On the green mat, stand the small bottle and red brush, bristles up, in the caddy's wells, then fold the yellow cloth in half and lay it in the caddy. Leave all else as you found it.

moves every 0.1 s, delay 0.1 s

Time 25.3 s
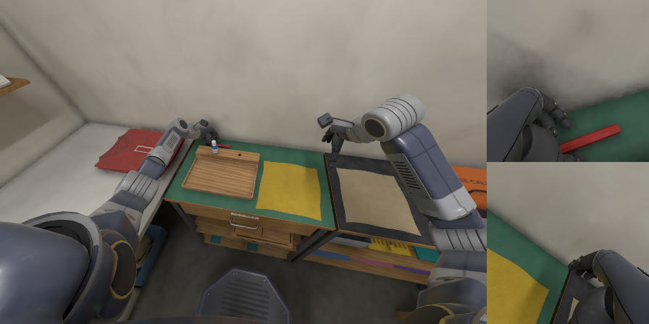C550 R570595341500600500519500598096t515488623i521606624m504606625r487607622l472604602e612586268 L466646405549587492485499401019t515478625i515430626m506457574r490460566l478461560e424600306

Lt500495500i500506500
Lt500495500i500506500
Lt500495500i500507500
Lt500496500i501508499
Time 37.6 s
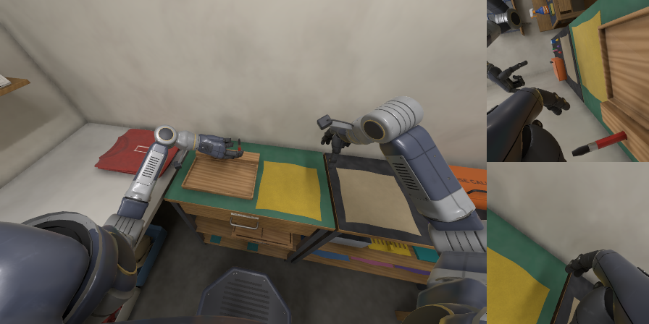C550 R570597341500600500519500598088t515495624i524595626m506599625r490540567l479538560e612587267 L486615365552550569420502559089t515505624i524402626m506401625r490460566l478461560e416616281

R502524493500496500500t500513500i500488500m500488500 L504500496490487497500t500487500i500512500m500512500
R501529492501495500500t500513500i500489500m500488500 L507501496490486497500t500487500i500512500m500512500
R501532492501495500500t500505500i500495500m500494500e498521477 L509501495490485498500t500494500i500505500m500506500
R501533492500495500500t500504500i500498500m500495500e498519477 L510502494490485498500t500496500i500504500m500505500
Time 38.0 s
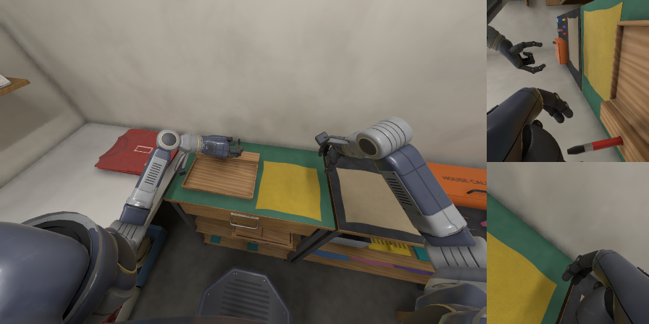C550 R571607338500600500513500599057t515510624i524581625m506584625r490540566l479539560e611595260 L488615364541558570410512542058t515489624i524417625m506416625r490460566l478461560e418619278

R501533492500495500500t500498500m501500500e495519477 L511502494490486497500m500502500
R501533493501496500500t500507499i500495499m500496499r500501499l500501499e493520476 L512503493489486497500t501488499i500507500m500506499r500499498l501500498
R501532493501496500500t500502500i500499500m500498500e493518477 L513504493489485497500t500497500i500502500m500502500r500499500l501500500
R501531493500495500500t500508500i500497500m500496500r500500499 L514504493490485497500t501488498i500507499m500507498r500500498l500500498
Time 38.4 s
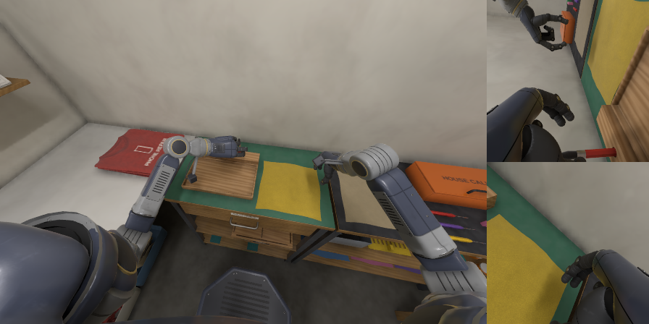C550 R571622336500600501506499600051t515513624i524578625m506581625r490540566l479539560e609604249 L492617361528568567404520519047t515484624i524422625m506421625r490460565l479461559e421622276

R501527494500495500500t500499500i500502500m500499500r500500501 L515505491489485497500t500505500i500498500m500499500r500500501l500500501
R501523495500496500500t500499500r500500501 L515505491489485497500
R500518496i500502500m500501500 L516506491490485497500t499508501
R500513498500499500500 L516506491490485497500r500500501
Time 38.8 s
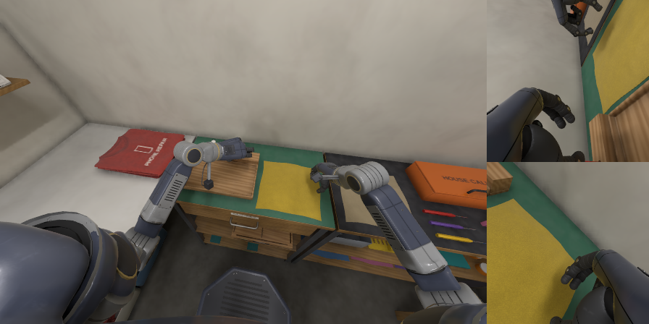C550 R572634333500600501499499600046t515516624i524577625m506578625r490540566l479539559e606610241 L498620358516578560404525493043t516481624i524424625m506423625r490460565l479461559e426624275

R500508499 L517506491489485497500
L517506492489485498500
L517507491489486498500
L516507491490485497500
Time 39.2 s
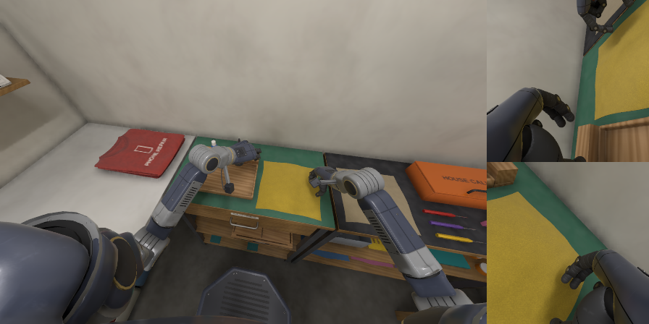C550 R572638333500600500498500600048t515515624i524578625m506578625r490540566l479539559e605612239 L505623354507587550409526467048t515485624i524422625m506422625r490460566l479461560e432626276

L516507491490485497500
L517507491489485497500
L516507492489485497500
L515508493490485497500
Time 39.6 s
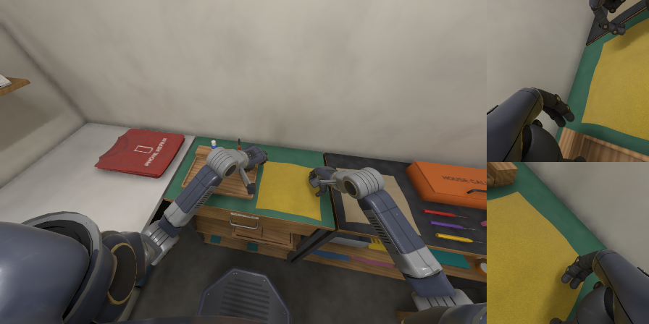C550 R572638333500600501498499600048t515515624i524578625m506578625r490540566l479539559e605612239 L512627350501593536420522444048t515485624i524422625m506422625r490460566l479461560e438625280

L514508493490485497500
L514507493489486497500
L513507493489486497500
L512507494490485497500
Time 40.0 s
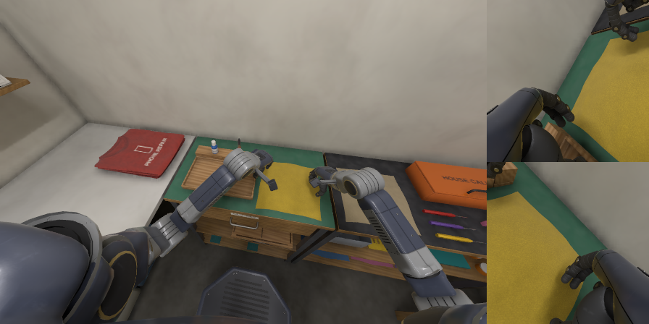C550 R572638333500600501498499600048t515515624i524578625m506578625r490540566l479539559e605612239 L519631347499598520435514425048t515485624i524422625m506422625r490460566l479461560e444624285

L511507494490486498500
L509507495491487498500
L509509494493490498500
L509511494496495499500e504498502
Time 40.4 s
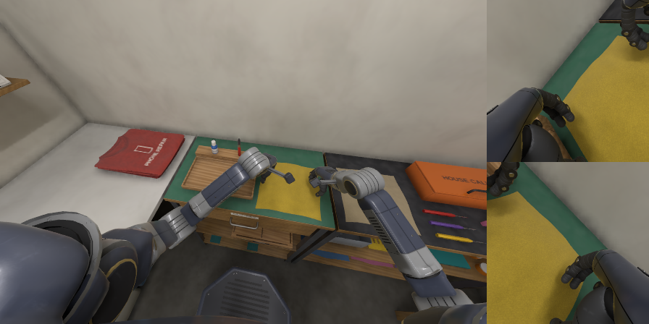C550 R572638333500600501498499600048t515515624i524578625m506578625r490540566l479539559e605612239 L524634344499600504453504412048t515485624i524422625m506422625r490460566l479461560e450622289

L507510495e501499501
L503505497
hold
R499499499
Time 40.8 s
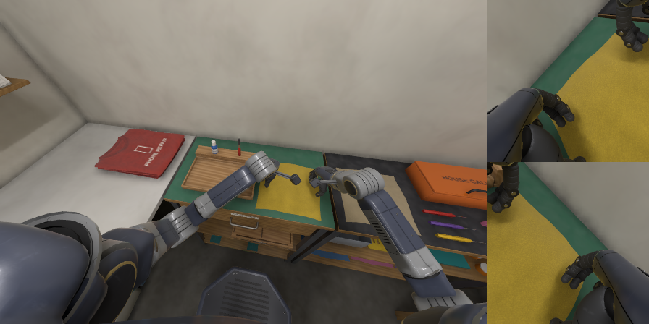C550 R572639333500600500498499600048t515515624i524578625m506578625r490540566l479539559e605612239 L527638342500600501457501409048t515485624i524422625m506422625r490460566l479461560e451622289

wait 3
R499499498 L498500500
hold
R499499499
L499499499
hold
R499500499 L499500499
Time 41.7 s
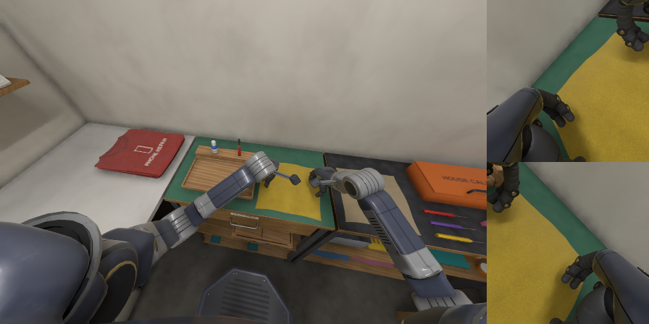C550 R572638333500600500498500600048t515515624i524578625m506578625r490540566l479539559e605612239 L527638342500600501457501410048t515485624i524422625m506422625r490460566l479461560e451622289

R499507500 L499507499
R499514500 L499514500
R499514500 L499515500
R498511499e498502497 L499512499
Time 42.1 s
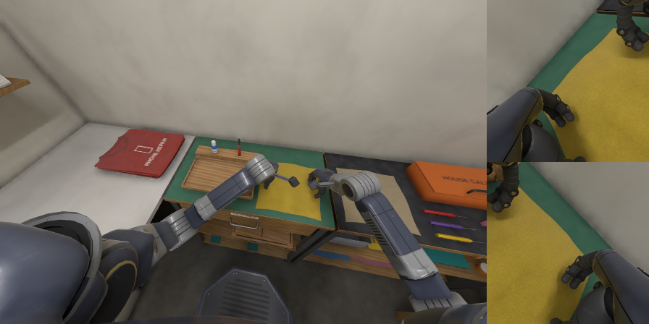C550 R571642333500600500498500600048t515515624i524578625m506578625r490540566l479539559e603613238 L527642342500600501457501410048t515485624i524422625m506422625r490460566l479461560e451623287

R499508499 L500508499
R500507499 L499507499
R499506499 L499506499
R499505499 L499505500
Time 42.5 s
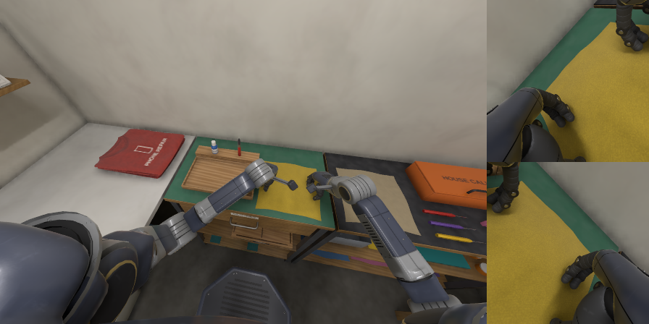C550 R572646333500600500498500600048t515515624i524578625m506578625r490540566l479539559e602614236 L527646342500600501457501410048t515485624i524422625m506422625r490460566l479461560e450624285

hold
Li500499500
R499503500 L499503500
Lt500499500
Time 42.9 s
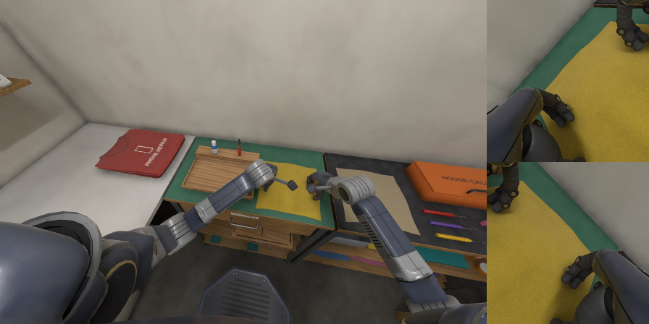C550 R572647333500600501498499600048t515515624i524578625m506578625r490540566l479539559e602614237 L527647343500600501457501410048t515485624i523422625m506422625r490460566l479461560e450624285

Rt500504500i500496500m500496500 Lt500495500i500504500m500503500
R499504501t500505500i500495500 L500503501i500505500m500504500
R499505502m500495500 L500503502m500504500
R499505503t500501500i500495500m500495500 L500503503t500499500i500505500m500504500
R500505503i500495500m500495500 L500503504i500505500m500504501
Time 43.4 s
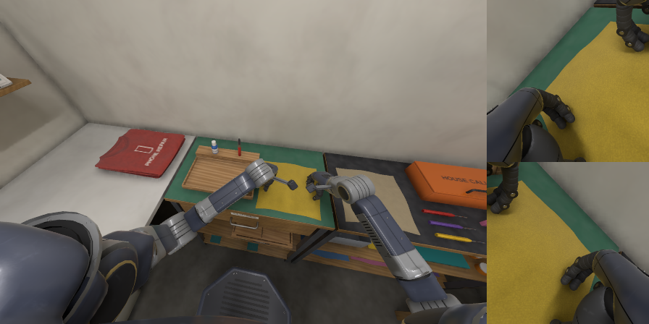C550 R572647334500600501498499600047t515514624i524575625m506576625r490540566l479539559e602614238 L527647343500600501457501410046t515486624i524425626m506425625r490460566l479461560e450624286

R500505503t500502500i500495500m500495500 L500503504t500499500i500506500m501504501
R500505503t500502500i500495500m500496500 L500503504t500498500i500505500m501504500
R500505503t500503500i500495500m500496500 L500504504i500506500m500505500
R500505503t500503500i500496500m500496500 L500504504t500498500i500506500m500505500
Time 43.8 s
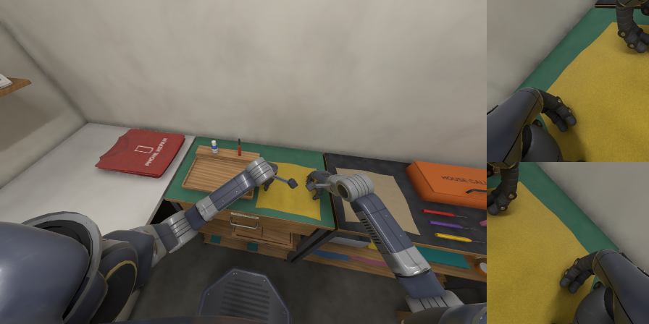C550 R572647336500600501498499600047t515509624i524570625m506570625r490540566l479539559e603614239 L528647345500600501457501410044t515490625i524430626m506431625r490460566l479461560e451623287

R501505503t500503500i500496500m500496500 L500504504i500506500m500505500
R501505503i500496500m500496500 L500504503t500497500i499506500m500505500
R501505503t500504500i500496500m500496500 L499504503i499506500m500505500
R501504504t500504500i500496500m500496500 L499504503i499506500m500505500
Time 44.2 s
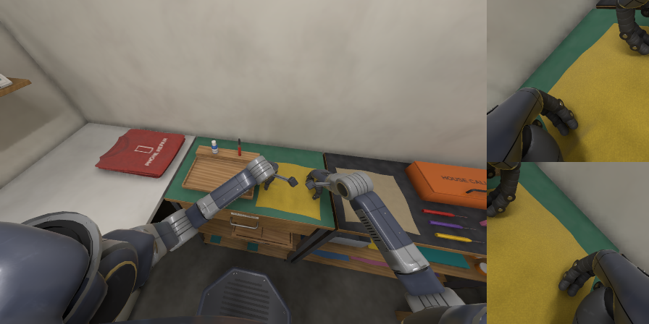C550 R572647337499600501498499600045t515506624i524565625m506565625r490540566l479539559e603614240 L529647346501600501457501410040t515492624i524436626m506437625r490460566l479461560e451623288

R501505504t500504500m500496500 L499504504i500507500m500505500
R501504503i500497501m500497501 L499504504i500507500m500505500
R502504503t500505500i500498501m500497501 L499504503i500507500m500505500
R502504503i500497501m500497501 L499504503i499507499m500505500
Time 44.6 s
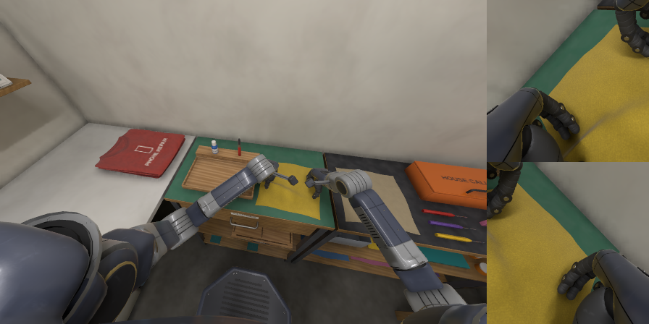C550 R572647338499600501498499600040t515504624i524559625m506560624r490540566l479539559e603613242 L529647348501600501457502410032t515490624i524444626m506443625r490460566l479461560e452622289

R502505503i500497501m500496501 L499504503i499507499m500505500
R502505503i500497501m500496501 L499504503i499506498m500505500
Ri500497501m500496501 Lm500505500
Ri500496500m500496500 Lt500488500m500502499
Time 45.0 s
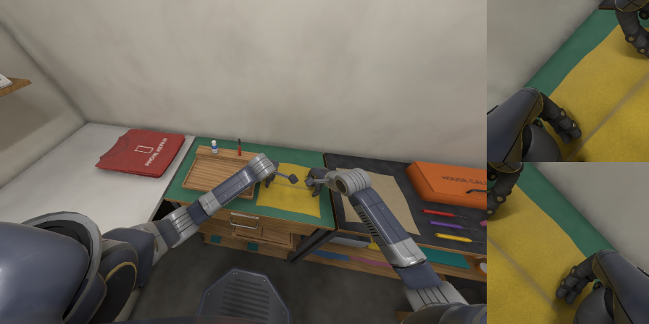C550 R572647340499600501498499600032t515506624i523552625m506553625r490540566l479539559e603613243 L530647349501600501457501410026t515491625i524451625m507449625r490460566l479461560e452622290

R502505499i500496500m500496501 Lt501475497i498506498m499507496r500500498l500500498
R502504499i500497499m500495500 L498504499t502464492i496511495m498512492r500500497l501500497
Rt501519499i499496498m499495497r500500499 Lt502461490i495513494m498513493r500500497
Rt502531496i497491496m499490494r500500497l500500498 Lt502471491m498510495r500500497l501499497
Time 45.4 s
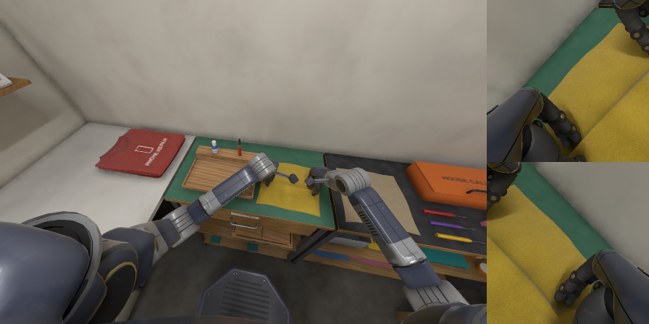C550 R572646340500600502498498600026t515508624i523548625m506550626r490540566l479539559e603613243 L529647349500600500457500410004t516476623i522458623m506456622r490460564l479461558e452622290

Rt503539491i496487494m498486491 Lm499508497r500500497
Ri496489495m498489494r500500497l501500497 Lt502473491l500500498
R500503501501500500500t502526492m499492497r500500497 Lt503472490r500500497l500500498
Ri497492496l501501498 Ll500500498
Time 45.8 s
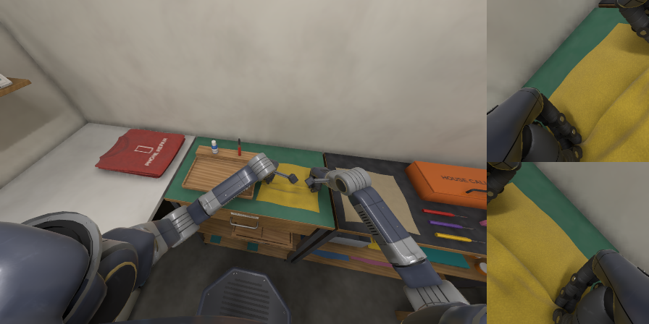C550 R572647340500600500498500600000t516527623i521541622m505540620r490540563l479540557e603613243 L529647349500600501457501410000t516472623i522458622m505460621r490460561l479460555e452622290

Rt502528491r500500497l500500498 Lt502471489r500499497l500499498
Rt502529490i496492496l500500498 Ll500499498
R500502500r500500497l500500498 L500502500r500499498
R500499500m499493495r500501497l500501498 L500498500r500499498l500499498
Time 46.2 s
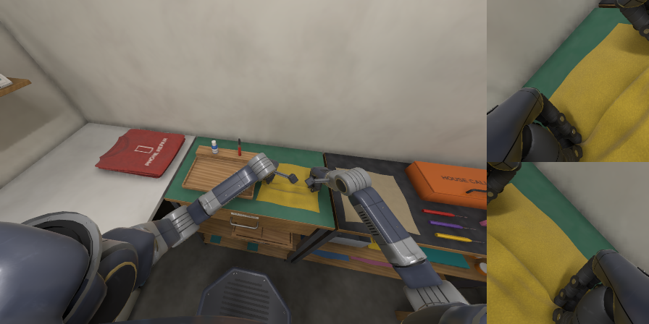C550 R572647340500600501498499600000t516527623i522541622m505539621r490540560l479540554e603613243 L529647349500600501457501410000t516471623i523458623m505460622r490459558l478459553e452622290

R500494500t502529489l500501498 L500493500
R500489500l500501498 L500488499r499499499
R499485499r500501499 L499485498t502472489r499498499
R499482499l500501499 L499482498
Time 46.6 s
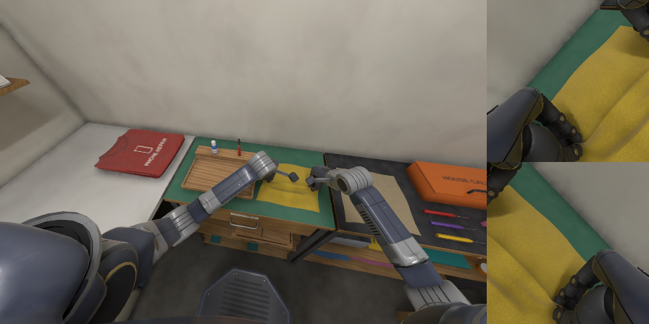C550 R572644339500600501498499600000t516529624i523542623m505540622r490541557l478541552e603612242 L529644349500600501457500410000t516470623i523457623m505461621r490458556l478458551e452621290

R499484499t502528489r499501499 L499484499
Rr499501499 L499491500
R499498499
Rr500501499
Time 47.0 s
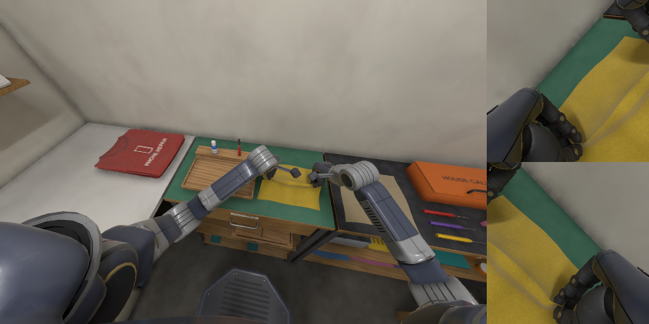C550 R572639339500600501498499600000t516529623i523542623m505541622r490542556l478542551e605610244 L529639349500600501457501410000t517470623i523457623m505461621r490457556l478458551e453620292

hold
R499495499 L499495499
R499485499 L499485499
R499474500 L500474499
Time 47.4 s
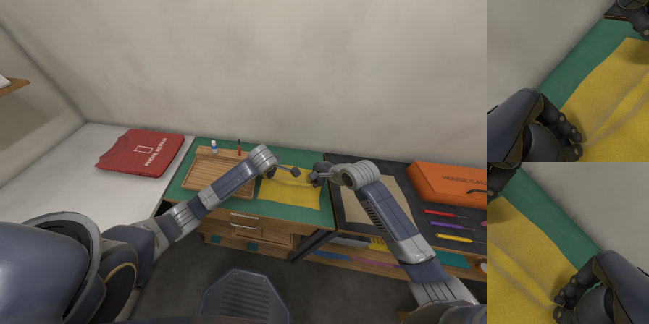C550 R572637339500600501498499600000t516529623i523542623m505541622r490543556l478542551e605610245 L529637349500600501457501410000t517470623i523457623m505461621r490457556l478458551e453619292

R499464500e512482516 L499464499
R496458501e513477521 L496459501
R488458503e508477527 L488458503
R477464507e502479532 L477464507
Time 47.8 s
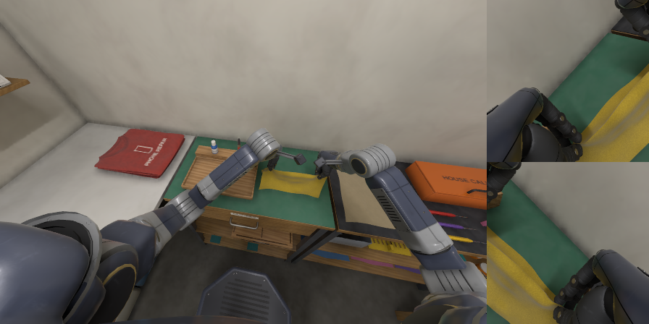C550 R571621340500600501498499600000t516529623i523542623m505541622r490543556l478542551e609603251 L528621349500600501457501410000t517470623i523457623m505461621r490457556l478458551e455614299

R466474511501500499500e494483536 L465474511501499499500
R457484514502500499500e488488537 L457485514502499498500
R453493516504500500500e483493534 L453494515503500498500
R453498516505500500500e480496531 L452498515503500499500
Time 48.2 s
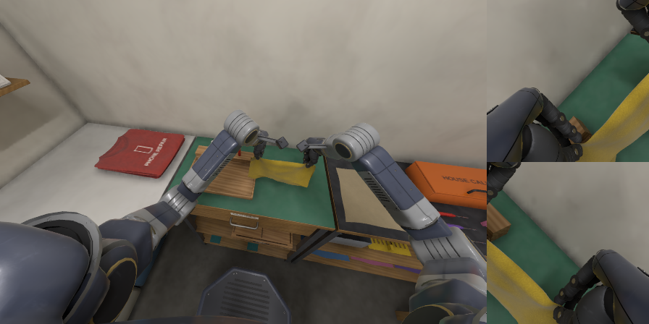C550 R556612345500600503498497600000t516529623i523542623m505541622r490543556l478542551e608596265 L512612355502600503458504409000t517470623i523457623m505461621r490457556l478458551e450612301

R454499516505499500500e477496530 L453499515504499499500
R454499515504499500500e475496529 L453500515504499498500
R453500515504500500500e472495528 L453500515504499498500
R453500516505500500500e471495526 L453500515504499498500
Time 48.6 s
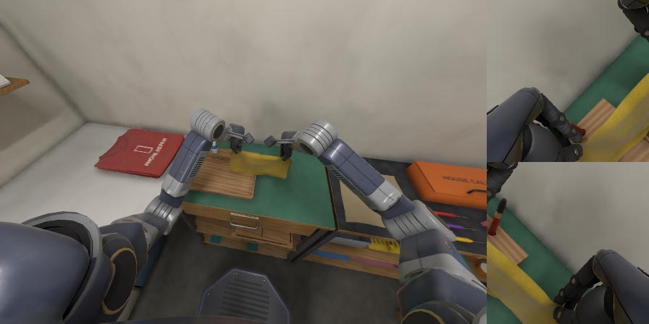C550 R536611353500600509497491600000t516529623i522542623m505540622r490543556l478542551e598593279 L492611362505599509459510409000t517470623i523457623m505461621r490457556l478458551e440616295

R454500516505499500500e470495524 L453500515504499499500
R454499516505499501500e468494523 L453500515504500499500
R454499515505500501500e466493521 L453499515504500498500
R457501514505500500500e467494517 L456501513504499498500
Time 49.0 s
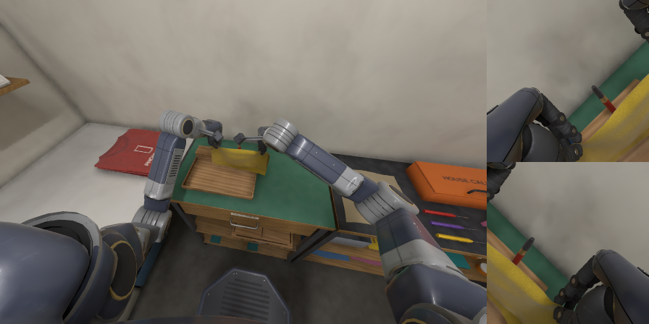C550 R515611361500599516497484599000t516529623i522542623m505540622r490543556l478542551e585590290 L472611369507599515460516410000t517470623i523457623m505461621r490457556l478458551e432619290

R464504511506499500500e473497511 L464505510505499498500
R475510507507499501500 L474510507506499498500
R488517501508500501500 L487516501507500498500
R497521495508500501500 L496521495507500497500
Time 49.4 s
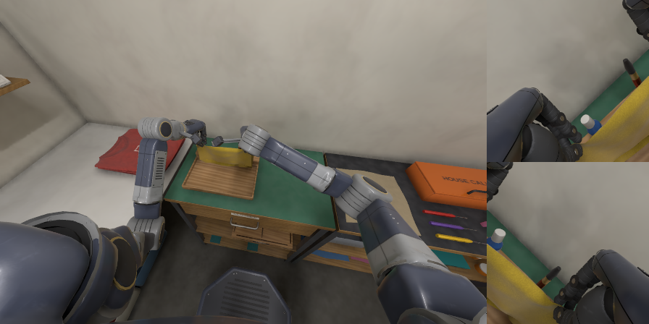C550 R502615366500597524496476597000t516529623i522542623m505540622r490543556l478542551e574590295 L458615374510597522462525411000t517470623i523457623m505461621r490457556l478458551e430621284

R499521489506500501500 L499521489505500498500
R498519484 L498519485
R497518482501500500500e503511493 L498517483501500500500
R497517482 L497516482
